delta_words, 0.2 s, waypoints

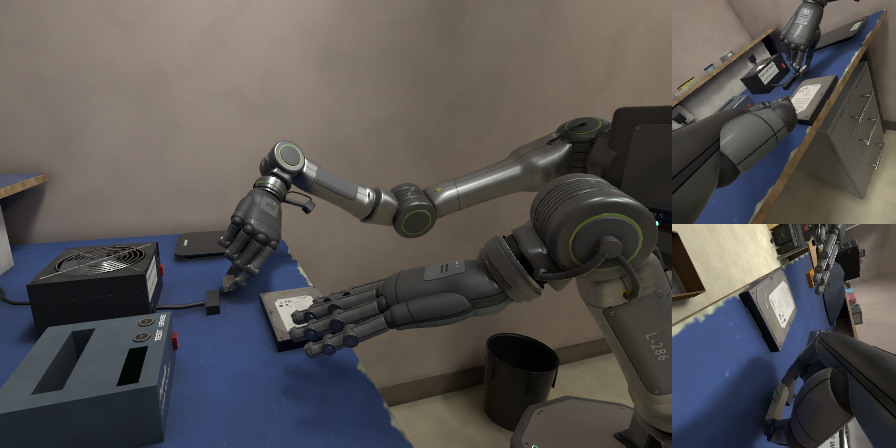R -175 272 603, -54 82 -19, 33 0 -95, 29, tips 18 22 148, 17 87 149, 7 52 79, -11 48 71, -25 48 64. L 84 273 371, -13 99 11, 95 16 -28, 53, tips 65 -109 80, 41 -173 112, 7 -187 116, -27 -175 112, -58 -146 99. Camera 1049, 1 27 96, 100 -2 0

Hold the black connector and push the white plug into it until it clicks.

R right 11 down 3 near 31 tipaway 0 close 15t503538489i506464488m500500497r500501497l500500498 L right 0 open 1t500500500i500499499m500500500r500500499l500500499
